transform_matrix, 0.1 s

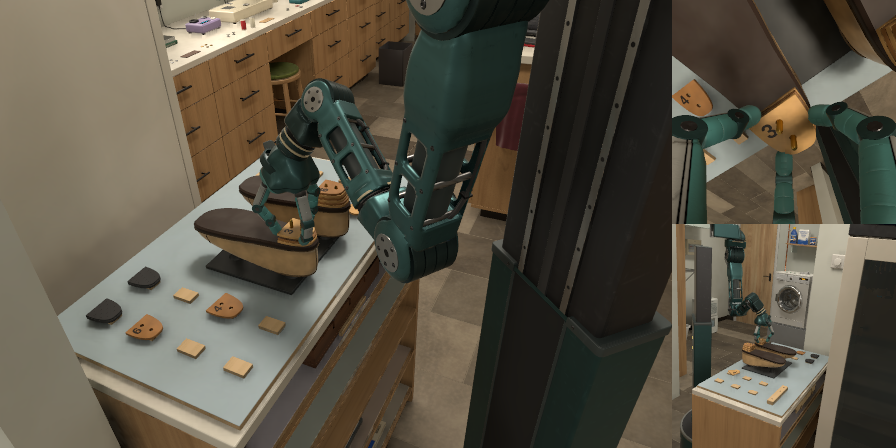R 194 -330 134, 0 1 -100, -92 38 0, 51, tips 0 -34 151, 30 17 151, -29 17 152. Base. Camera 351 427 664, -24 -79 -57, -94 33 -5
matrix: -0.385 -0.923 0.002 0.194 -0.923 0.385 0.007 -0.330 -0.007 0.001 -1.000 0.134; gripper: 0.051; thumb: 0.000 -0.034 0.151; index: 0.030 0.017 0.151; middle: -0.029 0.017 0.152
base: 0.000 0.000 0.000

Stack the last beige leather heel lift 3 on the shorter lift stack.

matrix: -0.385 -0.923 0.002 0.194 -0.923 0.385 0.006 -0.330 -0.007 0.000 -1.000 0.129; gripper: 0.036; thumb: 0.000 -0.024 0.148; index: 0.015 0.010 0.146; middle: -0.014 0.010 0.146
